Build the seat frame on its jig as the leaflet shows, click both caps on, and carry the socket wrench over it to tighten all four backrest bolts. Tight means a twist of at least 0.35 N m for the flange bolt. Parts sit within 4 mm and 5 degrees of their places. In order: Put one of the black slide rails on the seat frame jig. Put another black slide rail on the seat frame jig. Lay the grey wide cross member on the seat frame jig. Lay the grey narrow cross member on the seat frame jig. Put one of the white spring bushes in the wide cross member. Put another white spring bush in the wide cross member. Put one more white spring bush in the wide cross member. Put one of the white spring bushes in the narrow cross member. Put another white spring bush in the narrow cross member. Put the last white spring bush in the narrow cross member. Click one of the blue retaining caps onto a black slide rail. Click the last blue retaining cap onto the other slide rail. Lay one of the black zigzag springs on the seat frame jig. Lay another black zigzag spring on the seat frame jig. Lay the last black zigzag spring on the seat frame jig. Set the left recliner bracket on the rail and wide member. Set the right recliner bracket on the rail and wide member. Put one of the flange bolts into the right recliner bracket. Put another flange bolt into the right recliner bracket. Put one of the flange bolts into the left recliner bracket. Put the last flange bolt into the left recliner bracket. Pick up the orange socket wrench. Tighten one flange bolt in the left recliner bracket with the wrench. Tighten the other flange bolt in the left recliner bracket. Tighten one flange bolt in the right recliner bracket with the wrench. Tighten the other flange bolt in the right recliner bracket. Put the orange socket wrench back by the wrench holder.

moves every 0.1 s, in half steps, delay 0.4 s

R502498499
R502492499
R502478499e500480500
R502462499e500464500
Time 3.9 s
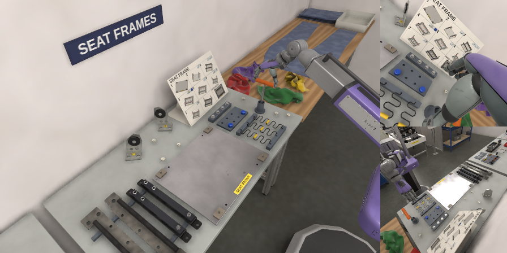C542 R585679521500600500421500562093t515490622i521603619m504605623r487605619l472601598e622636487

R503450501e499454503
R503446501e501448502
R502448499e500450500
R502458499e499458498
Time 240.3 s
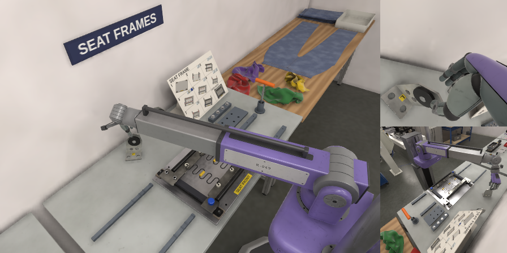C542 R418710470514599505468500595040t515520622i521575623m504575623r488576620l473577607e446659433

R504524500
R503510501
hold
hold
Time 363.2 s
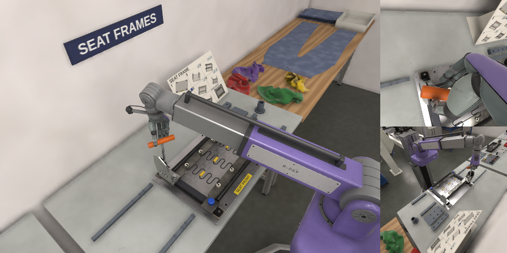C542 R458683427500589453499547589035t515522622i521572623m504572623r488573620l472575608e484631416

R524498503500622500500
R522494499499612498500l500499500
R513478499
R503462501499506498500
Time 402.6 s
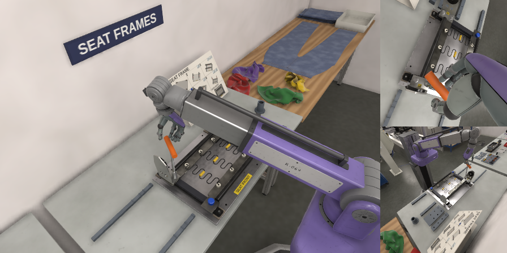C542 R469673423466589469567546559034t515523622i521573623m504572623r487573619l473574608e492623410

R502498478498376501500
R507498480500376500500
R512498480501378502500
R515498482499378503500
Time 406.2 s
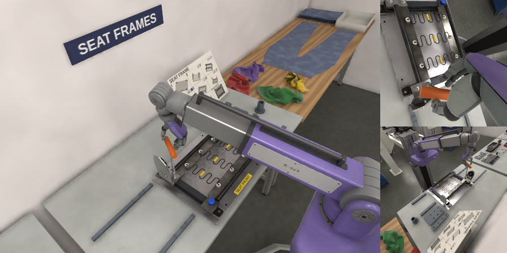C542 R472679425454589501589546499035t515522621i521573623m504572623r487573619l473573607e493628410

R486496487501376502500
R490498485501378502500
R492498481501376502500
R498498480500376500500
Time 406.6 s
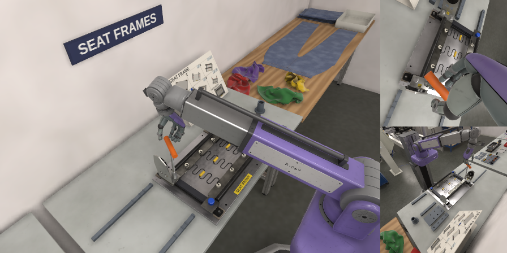C542 R469674423466589469566546559035t515522622i521573623m504572623r487573619l473575607e492623409

R502498478498378501500
R507498480498378501500
R512498480499376503500
R515498482499378503500
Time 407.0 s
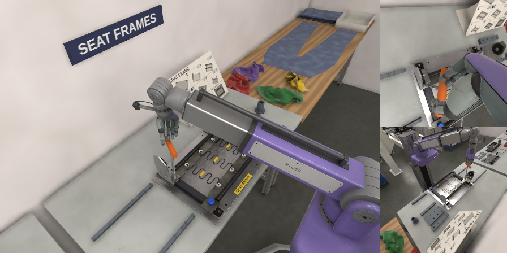C542 R467673419502589454497546589035t515522622i521573623m504572623r487573619l473575607e493623408

R517500486498382501500
R519504489500390500500
R519514494500406500500
R516540496498432501500
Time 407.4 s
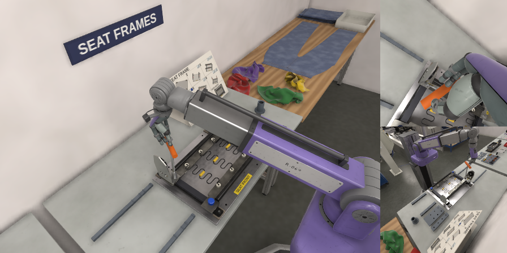C542 R470673415536589471430546555035t515522622i521573623m504572623r487573619l473575607e495623407

R509560500498460501500
R505548502500482500500
hold
hold
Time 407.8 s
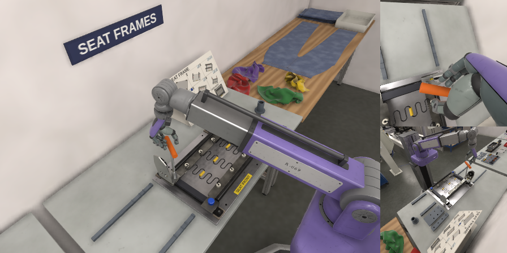C542 R473675414546589500411546501035t515522622i521573623m504572623r487573619l473575607e497624408

hold
hold
hold
R495498503500548500500
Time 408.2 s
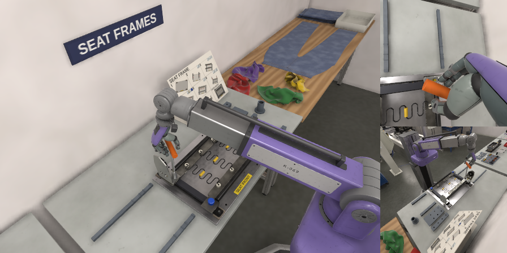C542 R474684415546589508413546484035t515522622i521573623m504572623r487573619l473575607e497631408

R488498507498596501500
R483498511498620501500
R487498514500622500500
R491498516502624499500
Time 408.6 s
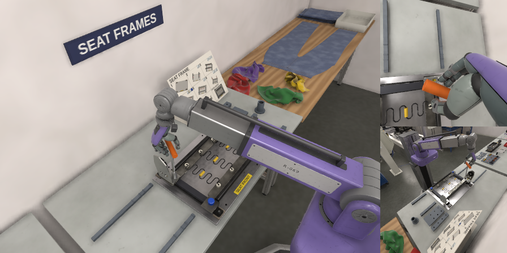C542 R474684415546589508413546484035t515522622i521573623m504572623r487573619l473575607e497631408

R493498517503624501500t501501499l499499500
R497498520501622502500
R501498522501622502500
R508498523500622500500
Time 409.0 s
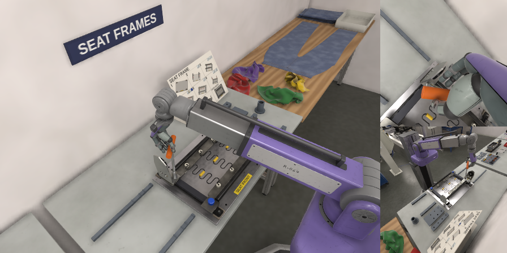C542 R470683415539588475425547547035t515522622i521573623m504572623r487573619l473575607e496631408

R511498519500622500500
R514498517500622500500
R518498515500622500500t500500501
R520498512499622498500
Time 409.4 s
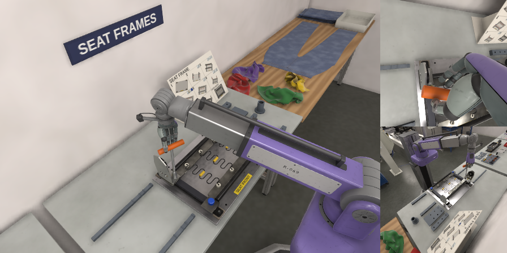C542 R468684419501589454497546589035t515522622i521573623m504572623r487573619l472575607e495631408

R523498508499622498500
R524498503499620498500l500499500
R522494499499614498500l500498500
R513480499t500502499l500497500
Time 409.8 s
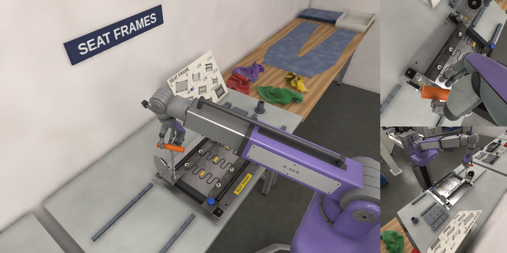C542 R469684423465588470566547559035t515522622i521573623m504572623r487573619l472575607e494631409

R503462501500504500500l500497500
R494454501500450500500t500501499l500499500
R488456502500420500500l500502500
R484470500500396500500l500503500
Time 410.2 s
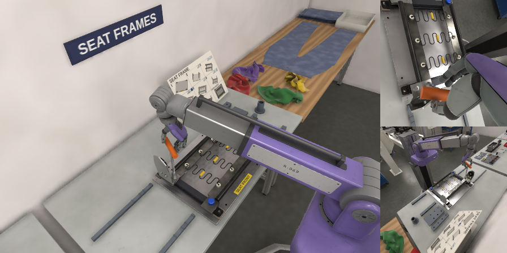C542 R473683425454589503589546494036t515522623i521573623m504572623r487573619l473574607e493631410

R482484496500384500500
R484494491501378502500
R484498488501376502500
R490498485501376502500
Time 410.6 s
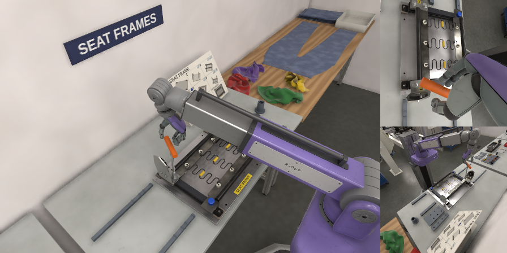C542 R471675424456589486585546527034t515523622i521573623m504572623r487573619l473573607e493624410

R492498481500376500500
R498498480500378500500
R502498478499378503500
R509498479499376503500
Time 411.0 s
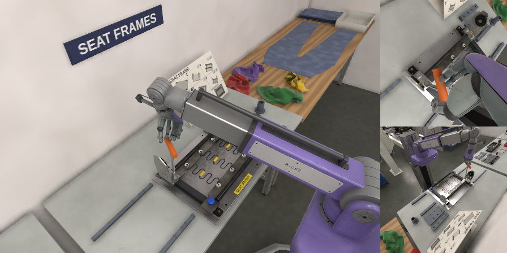C542 R468674422477589460544546577034t515523622i521573623m504572623r487573619l473575607e493623408

R512498480498376501500
R515498482498378501500
R517498486498382501500
R520504491499392503500
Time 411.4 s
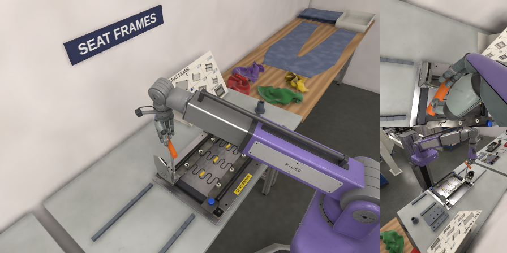C542 R468674418517589457469546583034t515523622i521573623m504572623r487573619l473575607e494623407

R519514494500404500500
R514540497500432500500
R509560500500460500500
R507546501498484501500
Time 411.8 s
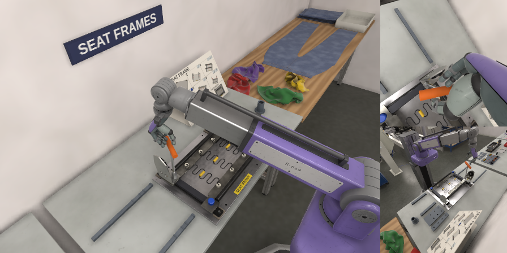C542 R472674415545589488414546522034t515523622i521573623m504572623r487573619l473575607e496623408

R504516500
R503500501500500500500
R503498501
hold
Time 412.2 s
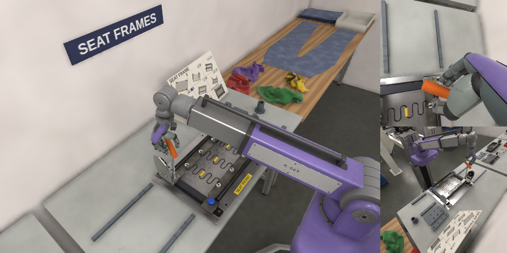C542 R474681415546589507412546486034t515523622i521573623m504572623r487573619l473575607e497629408

hold
R495498503500548500500
R486498508500596500500
R483498511501620502500
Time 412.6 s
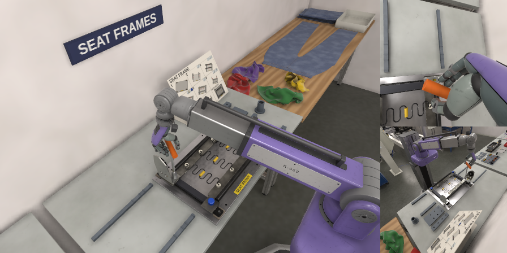C542 R474684415546589508413546484034t515523622i521573623m504572623r487573619l473575607e497631409

R485498515501622502500l499501500
R489498517500622500500
R493498520500622500500t500500501
R498498522502622499500
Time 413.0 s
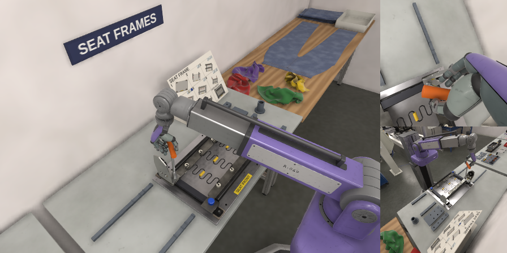C542 R472684415545589488414547521035t515523622i521573623m504572623r487573619l473575607e497631408

R503498521503624501500
R507498521500624500500
R511498519500620500500
R514498517500622500500l500499500
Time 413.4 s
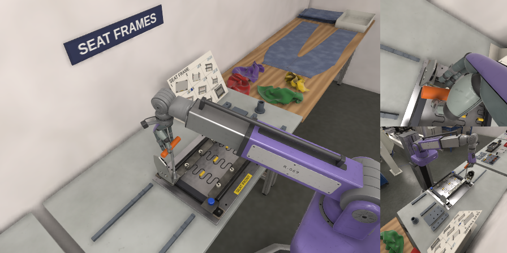C542 R468684417521588458460547579035t515522622i521573623m504572623r487573619l472576607e495631408

R518498515502622499500t500501499
R522498511500624500500
R523498508499622498500t500502499
R524498503499622498500l500498500
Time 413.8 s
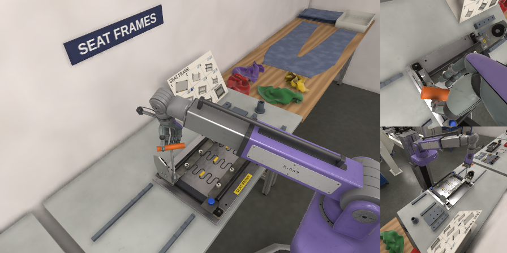C542 R468684421482589457534546582036t515522623i521573623m504572623r487573619l472576607e494631408

R522496499499612498500l500497500
R513480499l501496500
R503462501500504500500l501496500
R495454503500450500500l500499501
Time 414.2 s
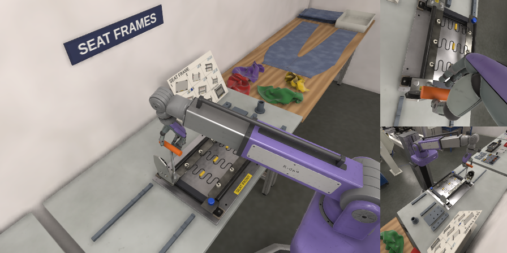C542 R471684424456589486585546527035t515522622i521573623m504572623r487573619l472576607e493631410

R488456502500420500500t500499500l500502501
R484470500500398500500l499503500
R482484496500384500500
R484494491500376500500
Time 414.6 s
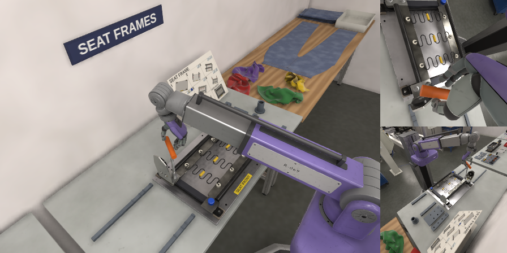C542 R472679425454589501589546500034t515523622i521573623m504572623r487573619l473571607e493628411

R484496488501374502500l500501500
R489498483501376502500
R492498481501376502500
R498498480500376500500
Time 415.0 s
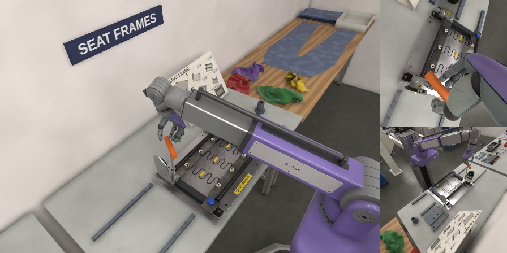C542 R469674423466589469566546559035t515523622i521573623m504572623r487573619l473574608e492623410

R502498478498376501500
R507498480498378501500
R512498480499378503500
R515498482499378503500
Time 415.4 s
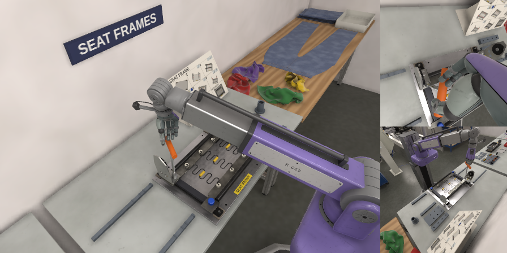C542 R467674419502589454497546589035t515522622i521573623m504572623r487573619l473575608e493623408

R519500485498382501500
R520504491498392501500
R519514494500404500500
R514540497500432500500
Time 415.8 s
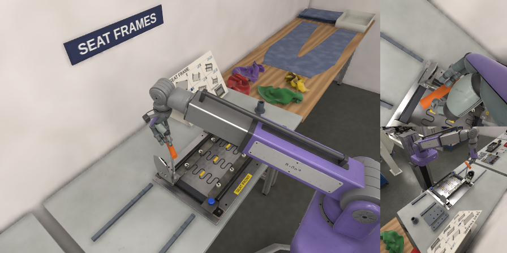C542 R470674415537589472430546554035t515522622i521573623m504572623r487573619l473575608e495623407

R509560500500462500500
R505546502498484501500
R504518500498494501500
hold
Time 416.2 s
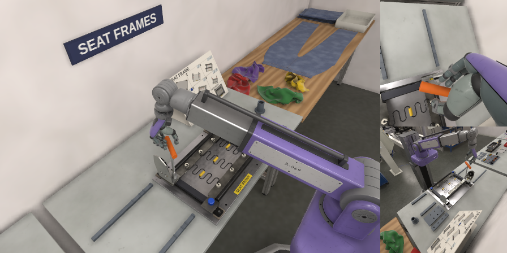C542 R473675415546589500411546500035t515522622i521573623m504572623r487573619l473575608e497624408

hold
hold
hold
R495496503502548499500
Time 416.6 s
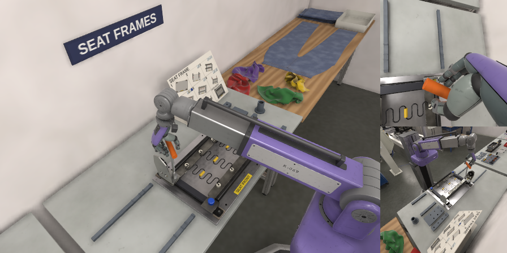C542 R474684415545589508413546483035t515522622i521573623m504572623r487573619l473575608e497632409

R486496508502596499500
R483498511500622500500
R485498515500624500500
R489498517500622500500
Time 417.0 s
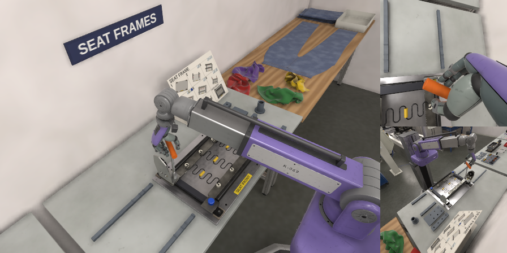C542 R474684415545589507412546485035t515522622i521573623m504572623r487573619l473575608e497632409

R494498519501620502500
R498498522503622501500l499499500
R503498521502624499500
R507498521500622500500t500501501
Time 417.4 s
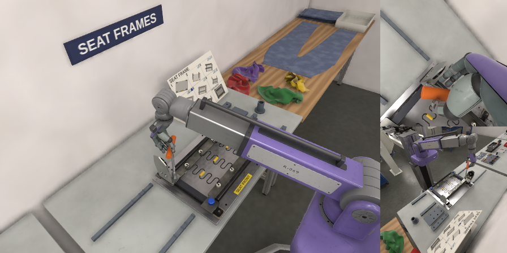C542 R470684416537588471431547556035t515522622i521573623m504572623r487573619l473575608e496632408

R512498521500622500500l500499500
R514498517500622500500l500498500
R518498515500624500500t500502500l500497500
R522498511500622500500l500497500
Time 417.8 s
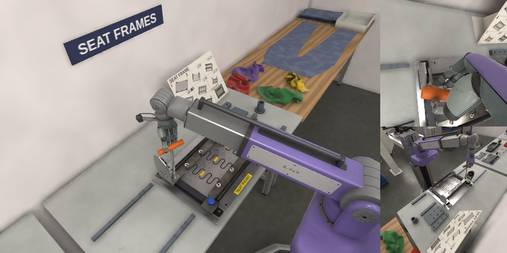C542 R468684419507589454488546588035t515522622i521573623m504572623r487573619l472575608e494631408

R523498508499622498500
R524498503499624498500t501502499l501499500
R521496497499612498500
R512480498
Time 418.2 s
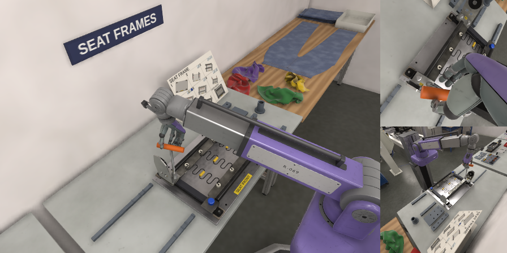C542 R469684423469588465558547566035t515522623i521573623m504572623r487573619l472574607e493631409

R503462501500504500500
R493452504500452500500t500499500
R488456502500420500500l499501500
R484470500500396500500
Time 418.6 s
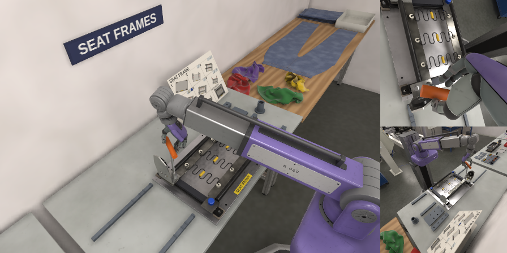C542 R473683425454589503588546494034t515524622i521573623m504572623r487573619l473573607e493631410

R482486496500382500500
R484494491500376500500
R484496488501376502500
R489498483501376502500
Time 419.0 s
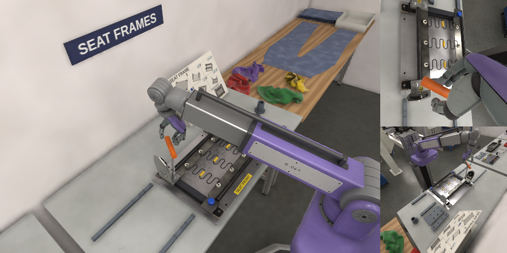C542 R471675424456589486585546526034t515523622i521573623m504572623r487573619l473572607e493624410

R492498481501378502500
R498498480500378500500
R502498478498376501500
R507498480498376501500
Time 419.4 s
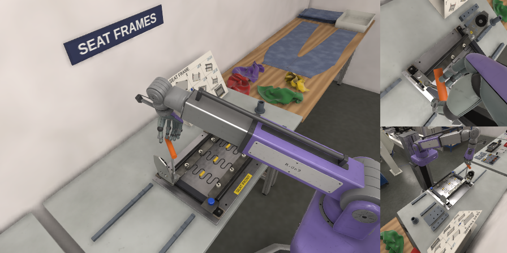C542 R468674421482589457535546582034t515523622i521573623m504572623r487573619l473573607e492623409

R512498480499376503500
R515498482499380503500
R519498485498382501500
R520504491500390500500
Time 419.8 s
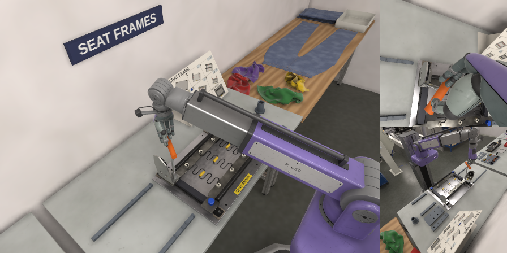C542 R468674417522588459460547579034t515523622i521573623m504572623r487573619l473573607e494623408

R519514494500404500500
R514540497500434500500
R509560500498462501500
R505546502498482501500
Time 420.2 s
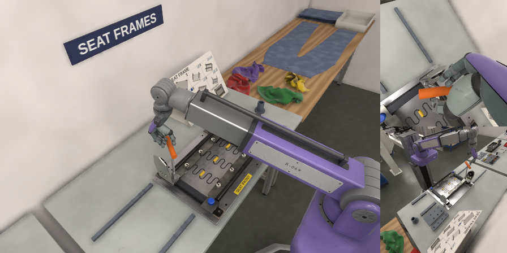C542 R472674415545589489414546522034t515523622i521573623m504572623r487573619l473573607e496623408

R504518500
R504500500500500500500
hold
hold
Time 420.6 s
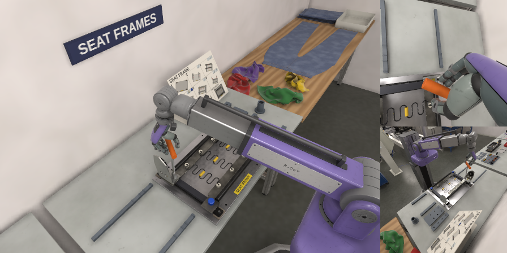C542 R474682415546589508412546487034t515523622i521573623m504572623r487573619l473573607e497630408

hold
R493498504500548500500
R485498506500596500500
R482498510501622502500
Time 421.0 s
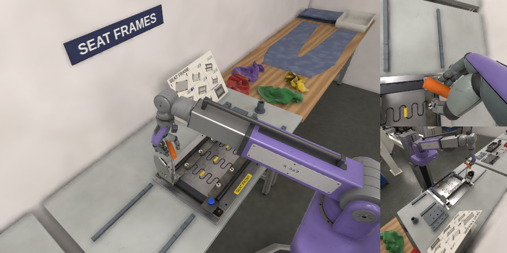C542 R474684415546589509413546484034t515523622i521573623m504572623r487573619l473573607e497632408

R486498512501622502500
R489498517501622502500l500499500
R493498520500622500500
R498498522500622500500
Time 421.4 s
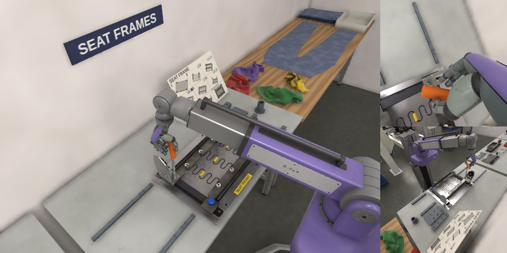C542 R472684415545588489414547521035t515523622i521573623m504572623r487573619l473573607e496632408

R503498521500622500500
R507498521502622499500
R512498521502624499500l501499500
R515498519502624499500
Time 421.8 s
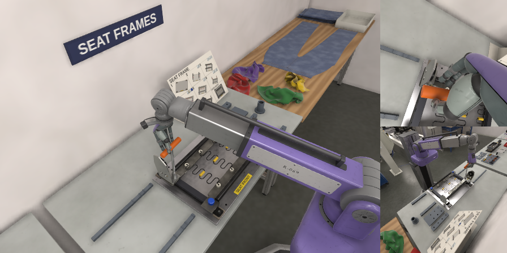C542 R468684417521588458460547579035t515522622i521573623m504572623r487573619l473573607e495632408

R518498515500622500500
R522498511500622500500t499500500
R522498506500622500500
R523498501500622500500l499498500
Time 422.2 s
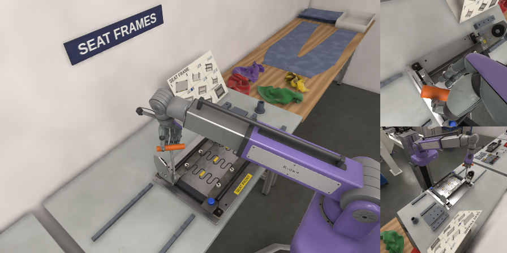C542 R468684421482589457535546582035t515522622i521573623m504572623r487573619l473573607e493632408

R522496499499612498500l499497500
R513480499499562498500t500501500
R503462501500504500500l500497500
R494452501500452500500l500499501
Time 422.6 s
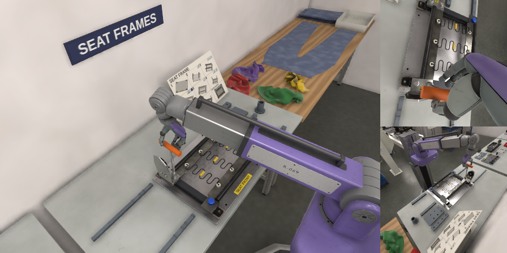C542 R471684424456589487585546527035t515522622i521573623m504572623r487573619l474573607e493632410

R488456502500418500500l500502500
R482470501500396500500l500503500
R482486496500384500500l499505500
R484494491500378500500
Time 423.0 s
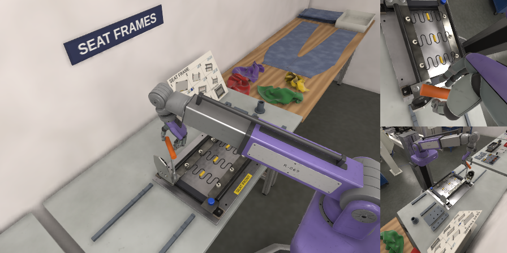C542 R472681425454589503589546496035t514523622i521573623m504572623r487573619l473570607e493629410

R486496487500378500500
R490498485501376502500l500501500
R493498483499376503500
R498498480498376501500
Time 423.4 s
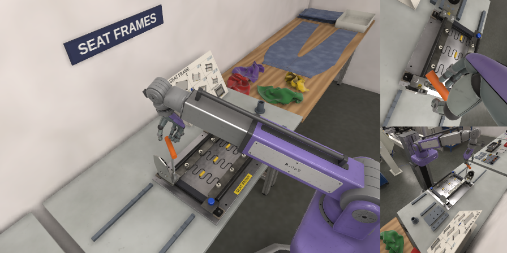C542 R469674423466589469566546559035t515523622i521573623m504572623r487573619l473573608e492623409

R502498478500376500500
R506498478501376502500
R512498480499376503500
R515498482498378501500
